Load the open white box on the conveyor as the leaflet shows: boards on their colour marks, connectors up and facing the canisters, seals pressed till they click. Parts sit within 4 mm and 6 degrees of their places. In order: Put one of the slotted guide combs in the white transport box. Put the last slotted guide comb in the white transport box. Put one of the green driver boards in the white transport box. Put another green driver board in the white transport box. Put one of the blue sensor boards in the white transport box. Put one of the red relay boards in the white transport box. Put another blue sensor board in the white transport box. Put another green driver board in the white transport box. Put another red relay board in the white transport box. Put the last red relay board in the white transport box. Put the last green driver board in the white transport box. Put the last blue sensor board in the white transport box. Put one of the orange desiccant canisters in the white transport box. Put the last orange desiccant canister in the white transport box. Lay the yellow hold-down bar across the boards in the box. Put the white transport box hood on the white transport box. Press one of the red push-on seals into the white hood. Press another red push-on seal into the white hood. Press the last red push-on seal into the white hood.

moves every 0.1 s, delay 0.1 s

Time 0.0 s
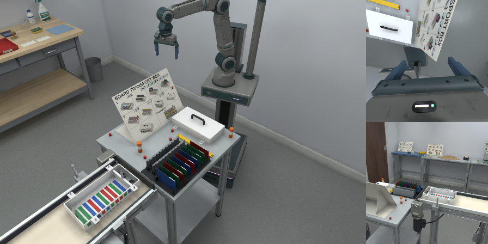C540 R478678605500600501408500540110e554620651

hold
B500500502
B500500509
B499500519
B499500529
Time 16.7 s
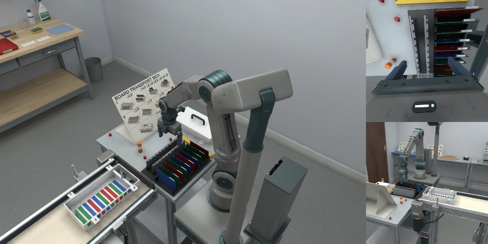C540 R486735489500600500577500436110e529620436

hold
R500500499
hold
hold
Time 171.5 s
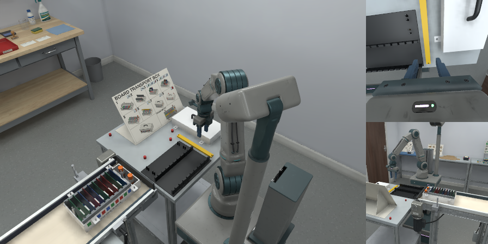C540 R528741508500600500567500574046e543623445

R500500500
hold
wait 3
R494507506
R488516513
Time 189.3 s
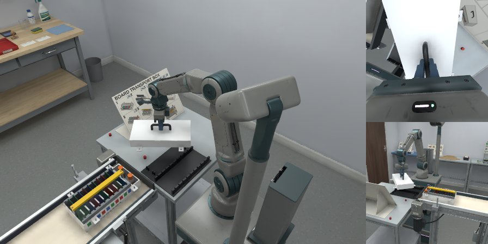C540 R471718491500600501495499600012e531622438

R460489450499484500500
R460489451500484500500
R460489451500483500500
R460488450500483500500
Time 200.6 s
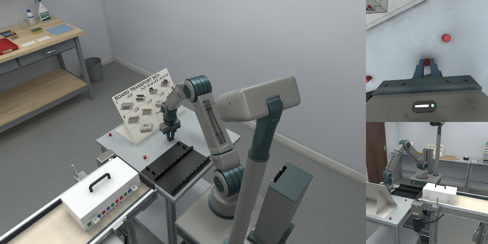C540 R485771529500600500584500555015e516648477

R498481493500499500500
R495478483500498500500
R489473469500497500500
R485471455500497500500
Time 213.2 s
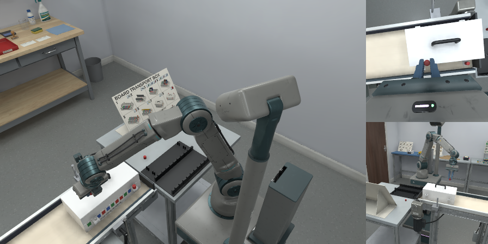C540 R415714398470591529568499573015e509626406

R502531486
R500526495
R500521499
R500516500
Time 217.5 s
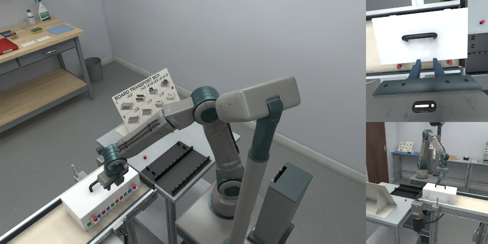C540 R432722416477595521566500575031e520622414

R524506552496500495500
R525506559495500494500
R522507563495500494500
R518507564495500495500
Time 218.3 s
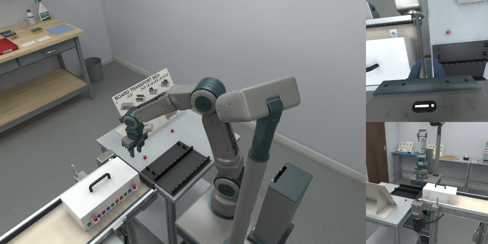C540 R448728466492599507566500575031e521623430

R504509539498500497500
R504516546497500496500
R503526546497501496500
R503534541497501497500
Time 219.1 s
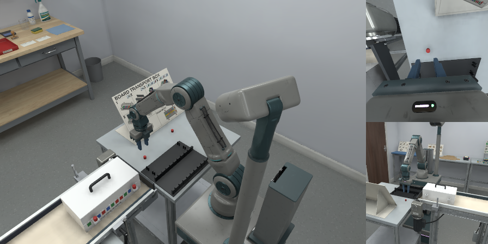C540 R451751494500600500566500575034e506635450

R500527503
R500518501
R500508500
hold
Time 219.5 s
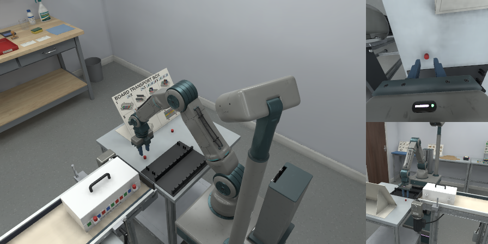C540 R451761495500600500567500575034e501641454

hold
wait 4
R500507500
R500514499
R500516499
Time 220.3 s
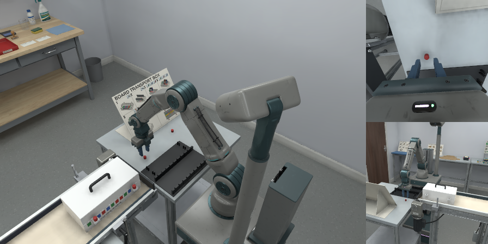C540 R451763495500600500567500575034e499643455

R500515500
R500514500
R500512500
R500507500
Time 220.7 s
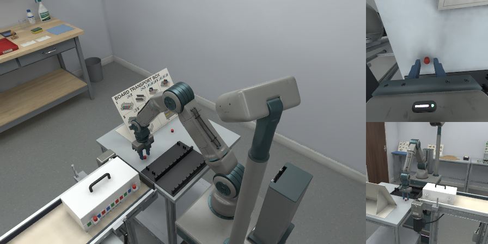C540 R451770495500600500567500575034e497646457

hold
hold
R500499500500500500466
hold
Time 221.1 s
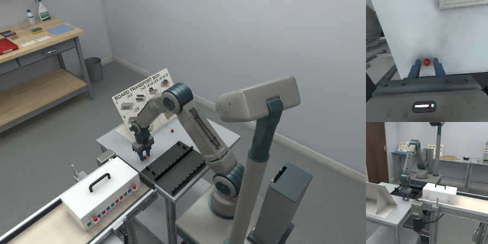C540 R451771495500600500567500575034e497646458

hold
hold
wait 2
R501494500
R500486500
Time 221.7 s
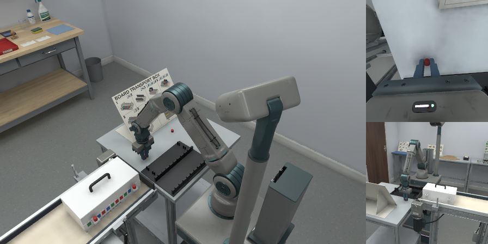C540 R451771495500600500567500575015e497646457

R500479499
R498473497
R493462492
R486452485
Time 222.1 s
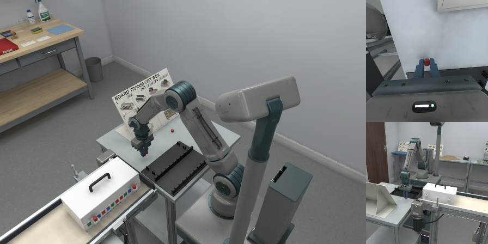C540 R451762494500600500567500575015e500642454

R479450477
R473455471
R471464469
R472472470
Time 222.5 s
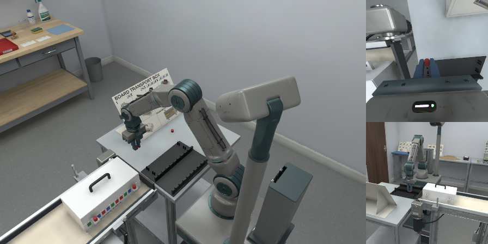C540 R442742485500600501567500575015e504634445

R477481476
R481487480
R477487476499499500500
R471484470
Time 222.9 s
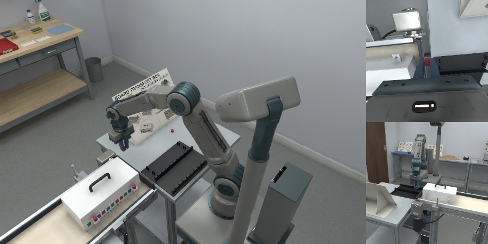C540 R432732474500600501567499575015e502634439

R468485466
R470489467
R478499476
R487509486
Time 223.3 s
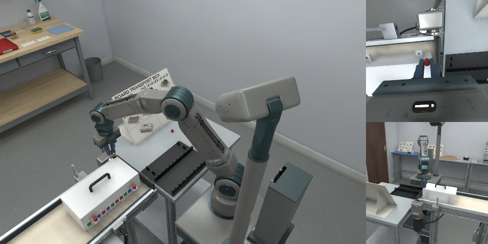C540 R418726461501600500566500575015e497636435

R494514494
R499514499
R500508501
hold
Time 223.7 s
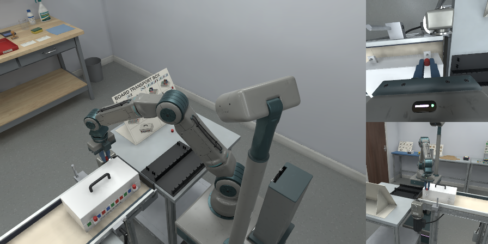C540 R415731457501600500566500575015e493638434

R500500500
hold
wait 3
R501504500
R501508500
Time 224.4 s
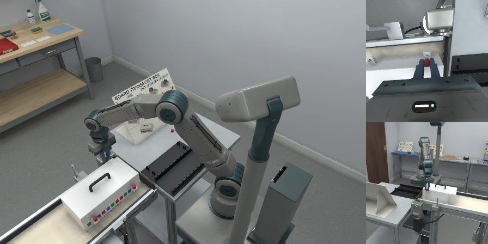C540 R415732457500600500566500575015e493639434

R501511500
R501513500
R500514500
R500512500
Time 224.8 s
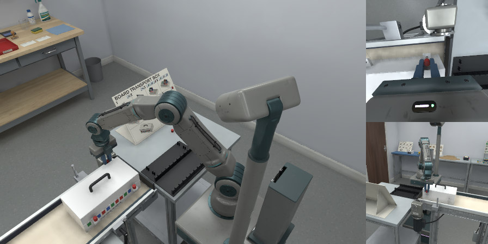C540 R415737457500600500566500575015e492640434

R500510500
R500508500
R500508500
R500508500
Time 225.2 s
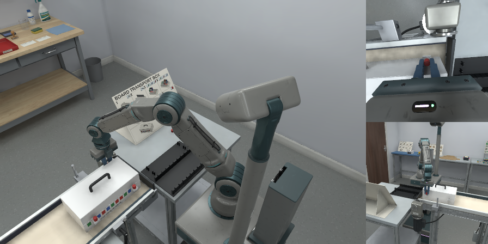C540 R415741457500600500566500575015e490641435

R500508500
R500509500
R500510500500500499500
hold
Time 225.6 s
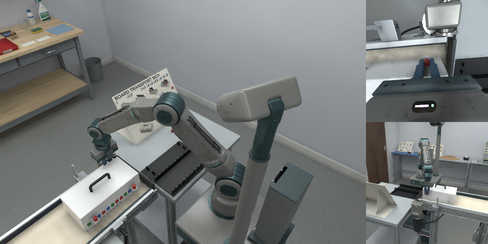C540 R415742457500600500566500575015e489641435

R500509500
hold
R500508500
R500505500
R500501500500500499513
hold
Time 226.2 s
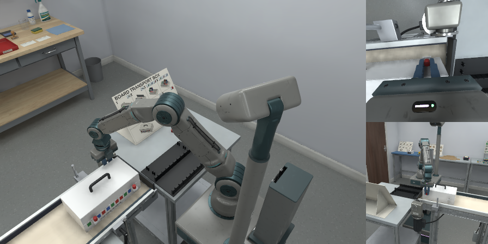C540 R415743457501600500566499575028e489642435

hold
hold
R500499500
hold
hold
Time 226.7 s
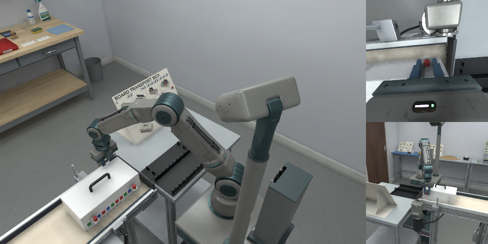C540 R415743457501600500566499575028e489642435

R500490500
R500481501
R502480504500501500500
R505484510
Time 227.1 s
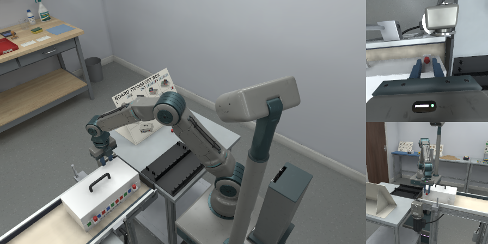C540 R415737457501600500566499575028e490641434

R512489525500504500500
R520494540500506500500
R524501549499507500500
R523506549500507501500
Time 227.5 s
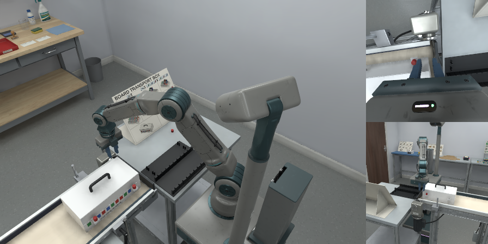C540 R421733470501600500571499571028e495638437

R519507540500505500500
R515505530500504500503
R517507533500505500500
R523509541500506500500
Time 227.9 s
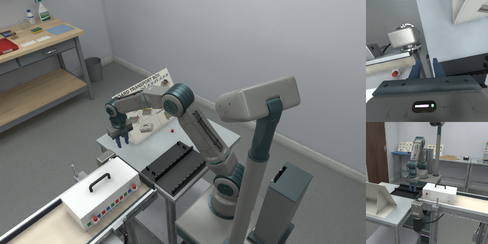C540 R431737488500600500577500564031e498639446

R529511549500507500500
R534512552501508500500
R538512551501509500500
R541512549500509500500
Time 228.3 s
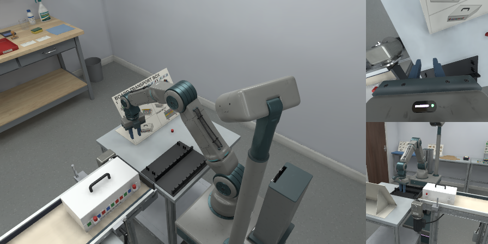C540 R443741507501600500583499556031e500641453

R541512546500508500500
R540511541500507500500
R533508530500505500500
R526506523501504500503
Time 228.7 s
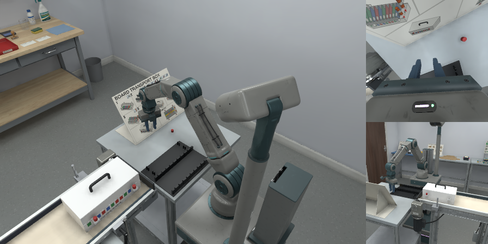C540 R461746526500600499589500545031e505643463

R527507523501505500500
R532510528500506500500
R537514532500506500500
R538517532500506500500
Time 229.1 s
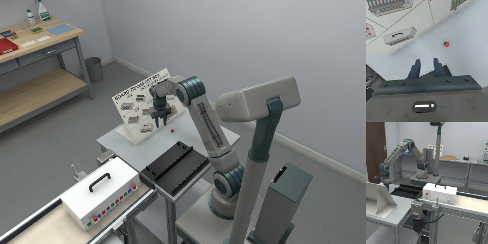C540 R474750537500600500592500538034e510645469

R532519526500505500500
R523521519500504500500
R512519511
R504514504501501500500
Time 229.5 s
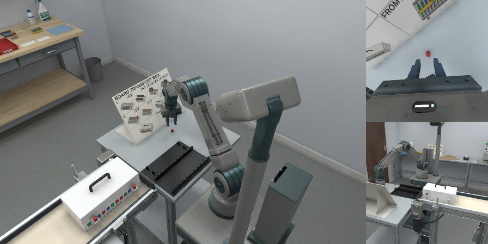C540 R487759547500600499595500532034e513651478

R500508500
hold
hold
hold
hold
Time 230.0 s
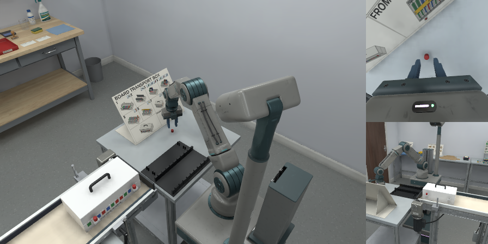C540 R487761547500600500595500531034e513653479

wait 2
R500507499
R499513499
R499516500
R500515500
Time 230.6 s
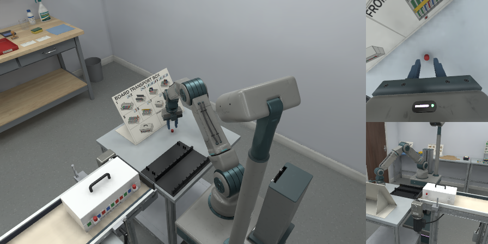C540 R487764547500600500595500531034e513654480

R500513500
R500511500
R500507500
hold
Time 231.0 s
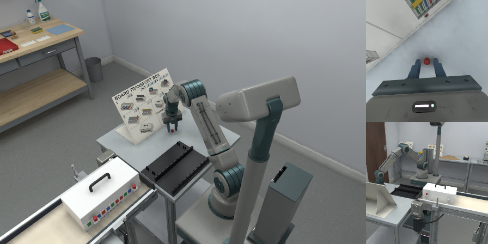C540 R487770547500600500595500531034e512657482

hold
R500500500500500500466
R500500500
hold
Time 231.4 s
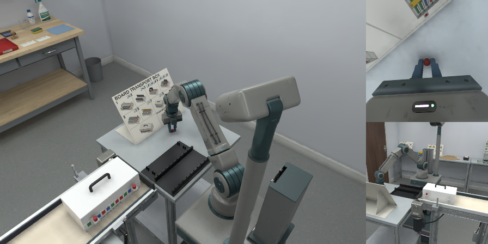C540 R487771547500600500595500531015e512657482

hold
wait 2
R500493500
R499486499
R497479495
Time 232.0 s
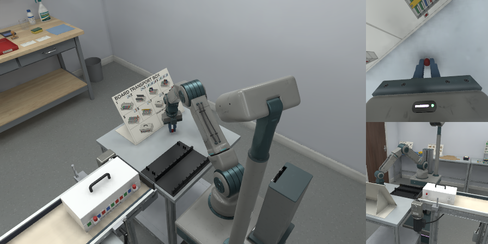C540 R487770547500600500595500531015e512657482

R492475489500499500500
R481471477500497500500
R472470464499496500500
R465474456499495500500
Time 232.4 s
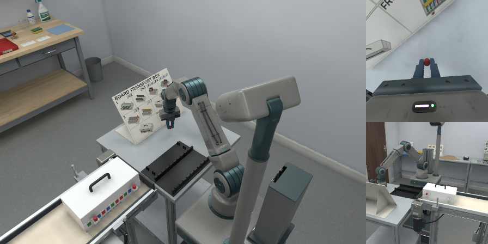C540 R482759542500600500594500533015e512650476

R462480453500494500500
R461484452500494499500
R461485451500494499500
R461487451499494500500
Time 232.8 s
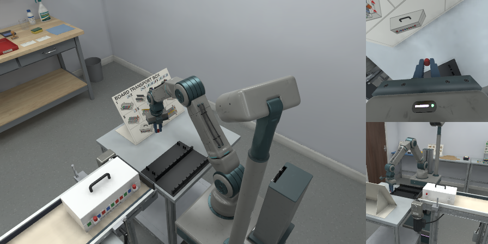C540 R466750522500600501591500541015e508641462

R461487451499495500500
R461487450500495500500
R461487450500494500500
R461487451499494500500
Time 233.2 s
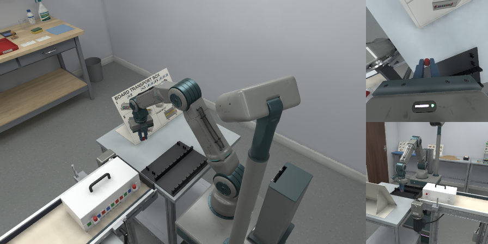C540 R446743498501600501587499550015e502637448

R461487452499494500500
R460487451500494500500
R460486450500494500500
R461487450500494500500
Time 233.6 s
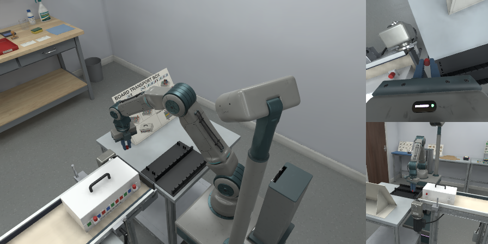C540 R431738480501600500583499556015e498637441

R461487451500494500500
R461487451499495500500
R461487451499495501500
R461487451500494501500
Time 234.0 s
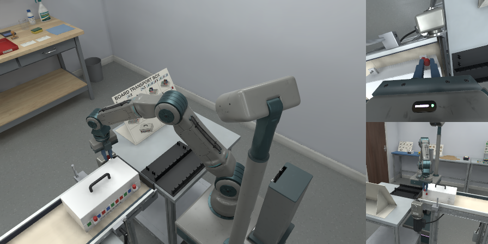C540 R414732458501600500577499563015e491640433

R462487452500494500500
R463489453500494500500
R464491455500495500500
R466495458500495500500
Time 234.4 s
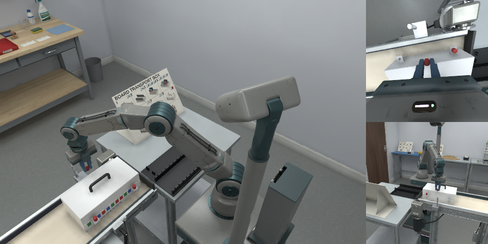C540 R396727437501600500572499570015e481647426

R469500462499495500500
R478507473
R487513484500498501500
R494515493
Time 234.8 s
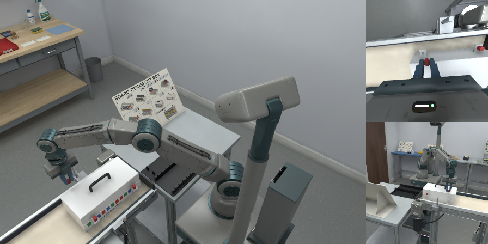C540 R383727421502600500567499574015e470659419

R498514498
hold
R501502501
hold
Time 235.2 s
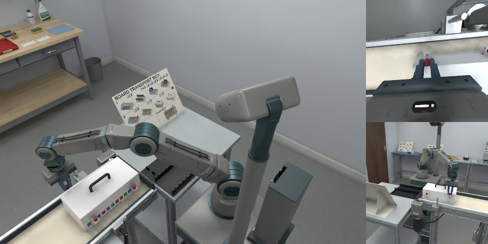C540 R382732419501600500566499575015e469662418

hold
R500500500
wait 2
R500506500
R500513500
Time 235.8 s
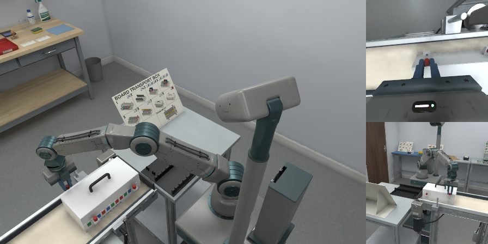C540 R382732419501600500566500575015e469662418

R500516500
R500515500
R500513500
R500511500
